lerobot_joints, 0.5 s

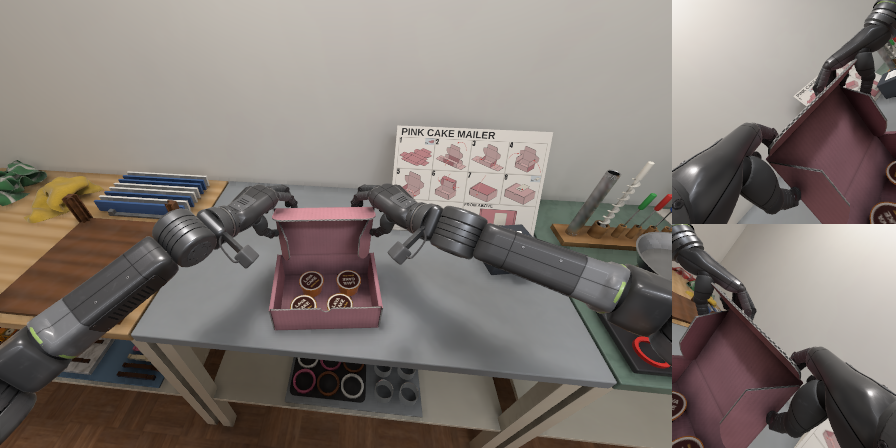R joints 68 47 -76 101 24 -25 51, 600 -97 953, 49 32 -81, 67 46 58, 52, tips 15 13 124, 23 80 125, 6 80 126, -10 40 66, -21 39 60. L joints 50 38 -51 99 41 -32 18, 604 85 955, 48 -34 -81, -65 48 -59, 52, tips 14 -13 124, 24 -80 126, 6 -80 125, -10 -40 66, -21 -39 59. Torso joints 284. Base. Head -3 39. Camera 102 -4 1381, 75 -4 -67, -5 -100 0
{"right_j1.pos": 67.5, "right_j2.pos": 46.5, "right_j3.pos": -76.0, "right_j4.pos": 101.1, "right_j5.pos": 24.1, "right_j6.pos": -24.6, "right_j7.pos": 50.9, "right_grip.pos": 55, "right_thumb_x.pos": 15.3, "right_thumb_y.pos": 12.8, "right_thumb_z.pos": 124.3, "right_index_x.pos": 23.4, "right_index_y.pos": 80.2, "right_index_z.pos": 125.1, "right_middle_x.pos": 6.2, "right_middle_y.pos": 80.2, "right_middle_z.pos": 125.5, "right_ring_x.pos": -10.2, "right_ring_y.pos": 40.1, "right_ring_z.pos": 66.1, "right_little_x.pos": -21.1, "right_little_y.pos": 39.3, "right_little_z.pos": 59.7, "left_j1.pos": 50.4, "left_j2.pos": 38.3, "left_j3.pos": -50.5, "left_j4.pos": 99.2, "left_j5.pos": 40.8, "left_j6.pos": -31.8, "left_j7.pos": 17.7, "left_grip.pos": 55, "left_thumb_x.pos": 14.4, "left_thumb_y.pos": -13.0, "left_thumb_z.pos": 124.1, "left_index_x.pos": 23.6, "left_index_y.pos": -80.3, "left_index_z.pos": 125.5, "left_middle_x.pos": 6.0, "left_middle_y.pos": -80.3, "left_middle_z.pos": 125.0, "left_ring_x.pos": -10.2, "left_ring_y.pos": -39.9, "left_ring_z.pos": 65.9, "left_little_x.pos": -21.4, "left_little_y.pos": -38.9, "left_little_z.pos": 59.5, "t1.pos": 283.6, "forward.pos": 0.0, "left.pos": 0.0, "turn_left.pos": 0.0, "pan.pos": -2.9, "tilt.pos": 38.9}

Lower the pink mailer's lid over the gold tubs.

{"right_j1.pos": 67.3, "right_j2.pos": 46.1, "right_j3.pos": -75.5, "right_j4.pos": 101.2, "right_j5.pos": 23.8, "right_j6.pos": -24.9, "right_j7.pos": 51.3, "right_grip.pos": 36, "right_thumb_x.pos": 22.5, "right_thumb_y.pos": 20.8, "right_thumb_z.pos": 124.2, "right_index_x.pos": 23.4, "right_index_y.pos": 80.4, "right_index_z.pos": 125.1, "right_middle_x.pos": 6.1, "right_middle_y.pos": 80.5, "right_middle_z.pos": 124.8, "right_ring_x.pos": -10.3, "right_ring_y.pos": 40.2, "right_ring_z.pos": 66.0, "right_little_x.pos": -21.6, "right_little_y.pos": 39.3, "right_little_z.pos": 59.9, "left_j1.pos": 50.2, "left_j2.pos": 37.8, "left_j3.pos": -50.3, "left_j4.pos": 99.2, "left_j5.pos": 40.5, "left_j6.pos": -31.6, "left_j7.pos": 18.2, "left_grip.pos": 47, "left_thumb_x.pos": 24.5, "left_thumb_y.pos": -20.9, "left_thumb_z.pos": 124.1, "left_index_x.pos": 23.6, "left_index_y.pos": -80.5, "left_index_z.pos": 125.6, "left_middle_x.pos": 5.9, "left_middle_y.pos": -80.5, "left_middle_z.pos": 125.0, "left_ring_x.pos": -10.3, "left_ring_y.pos": -39.9, "left_ring_z.pos": 66.0, "left_little_x.pos": -21.4, "left_little_y.pos": -38.9, "left_little_z.pos": 59.8, "t1.pos": 283.7, "forward.pos": 0.0, "left.pos": -0.1, "turn_left.pos": 0.0, "pan.pos": -3.0, "tilt.pos": 38.9}
